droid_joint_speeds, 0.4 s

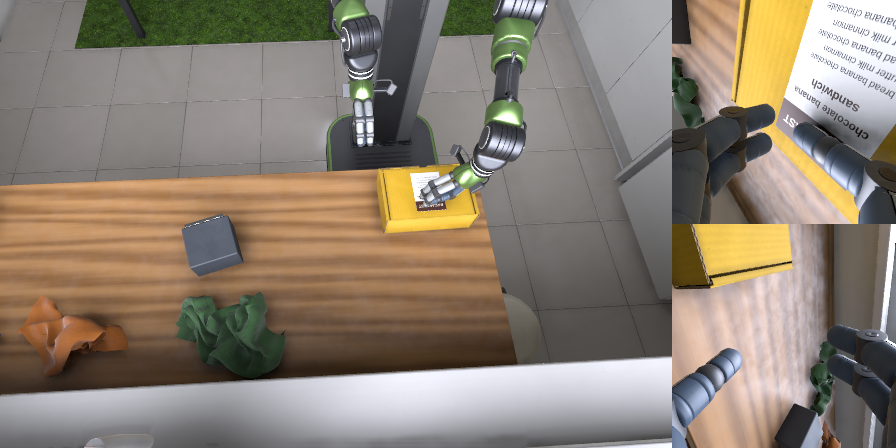R joints -17 -33 123 -3 -75 18, 387 -167 181, 82 2 -57, 57 -3 82, 60, tips 0 -39 146, 12 38 147, -12 38 147. L joints -16 9 76 6 -82 -62, 524 -7 104, 16 -71 -68, -16 67 -73, 13, tips 0 15 145, 12 -15 147, -12 -15 147. Torso joints 761. Base. Camera 987 -281 1040, -40 3 -92, 6 100 1

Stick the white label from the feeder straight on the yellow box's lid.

[0.01, 0.01, -0.01, 0.00, -0.01, -0.01, 0.52, 0.000, 0.000, 0.000, 0.000, 0.000, 0.000, 0.000, 0.000, 0.000, 0.01, 0.02, -0.04, 0.01, 0.01, -0.02, 0.88, 0.000, 0.003, 0.003, 0.000, 0.000, 0.000, 0.000, 0.000, 0.000, 0.000, 0.000, 0.000, 0.000]
